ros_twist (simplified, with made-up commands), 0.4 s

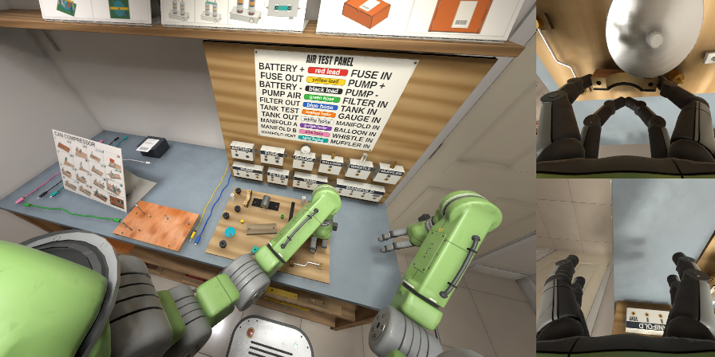R 447 -370 149, 11 -5 -99, -8 99 -6, 126, tips 18 -74 147, 18 74 147, -18 74 147, -18 -74 147. L 454 -109 53, -2 -14 -99, 99 -12 0, 81, tips 18 47 147, 18 -50 147, -18 -6 146, -18 5 147. Base. Camera 110 16 748, 65 15 -74, 23 -97 0

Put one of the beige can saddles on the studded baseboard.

right_twist: {linear: {x: 0.000, y: 0.000, z: 0.000}, angular: {x: 0.00, y: 0.00, z: 0.00}}
right_gripper: {position: 0.126}
right_thumb: {thumb_x: 0.000, thumb_y: 0.000, thumb_z: 0.000}
right_index: {index_x: 0.000, index_y: 0.000, index_z: 0.000}
right_middle: {middle_x: 0.000, middle_y: 0.000, middle_z: 0.000}
right_ring: {ring_x: 0.000, ring_y: 0.000, ring_z: 0.000}
left_twist: {linear: {x: 0.036, y: 0.038, z: 0.204}, angular: {x: 0.00, y: 0.00, z: 0.20}}
left_gripper: {position: 0.066}
left_thumb: {thumb_x: 0.000, thumb_y: 0.000, thumb_z: 0.000}
left_index: {index_x: 0.000, index_y: 0.000, index_z: 0.000}
left_middle: {middle_x: 0.000, middle_y: 0.000, middle_z: 0.000}
left_ring: {ring_x: 0.000, ring_y: 0.000, ring_z: 0.000}
cmd_vel: {linear: {x: 0.000, y: 0.000}, angular: {z: 0.000}}
